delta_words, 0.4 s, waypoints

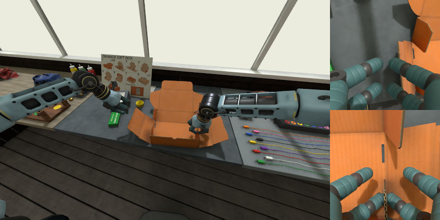R 172 477 358, 4 97 24, 99 -1 -12, 37, tips 19 -23 131, 19 31 131, -19 7 128, -19 -7 128. L -205 390 423, 36 89 27, 93 -32 -20, 6, tips 19 12 129, 19 -10 128, -19 -11 128, -19 10 128. Base. Head 6 43. Camera 533, 0 68 73, 100 0 0

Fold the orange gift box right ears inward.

R right 1 down 2 away 2 tipnear 4 open 1t500500500i500500500m500488494r500512494 L right 85 up 15 away 39 tipaway 5 ccw 5 tipleft 12 open 8t500503502i500495503m500496503r500505503 B500500500
